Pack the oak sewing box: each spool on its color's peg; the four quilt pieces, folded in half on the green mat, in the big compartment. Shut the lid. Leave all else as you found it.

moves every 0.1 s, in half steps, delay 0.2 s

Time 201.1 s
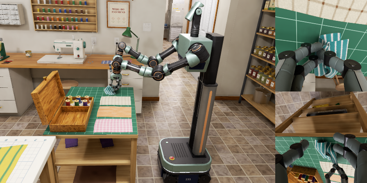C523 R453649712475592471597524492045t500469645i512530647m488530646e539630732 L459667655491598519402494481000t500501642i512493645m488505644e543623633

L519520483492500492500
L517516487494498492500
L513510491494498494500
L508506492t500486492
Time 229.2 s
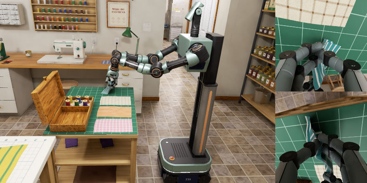C523 R450662679483598490598516491000t500492646i512502646m488503648e536616706 L451662651482598508403483482000t500500642i512494645m488505644e540618634

R538530502507500486500 L536528502495500486500
R536528502507502486500 L536528502495498486500
R534524502507502488500 L534526502497498488500
R528520502505500490500 L530522502497500490500
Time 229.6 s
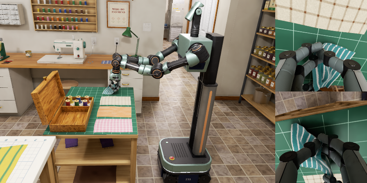C523 R457669679493600495599507492000t500492646i512502646m488504648e537619705 L458668651492600504402493481000t500500642i512494645m488505644e541620635

R522516501502500492500 L522514501496500492500
R514508503502500496500 L514508501
R508502502502500498500 L506502500500500498500
hold
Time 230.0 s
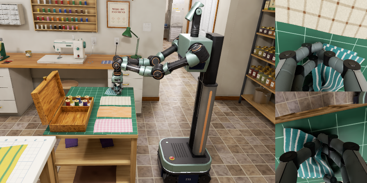C523 R462673679500600498600500491000t500492646i512502646m488504648e538620704 L463673652499600502402499481000t500500642i512495645m488505644e543621636

hold
L504498500
Rt500523487 Li500511495m500510494
Rt500515491i500493495m500488493 Lt500494496i500506497m500503497
Rt500500497i500506499m500503497 Lt500508501i500495500m500488501
Rt500490499i500515501m500513499 Lt500518503i500488502m500483502
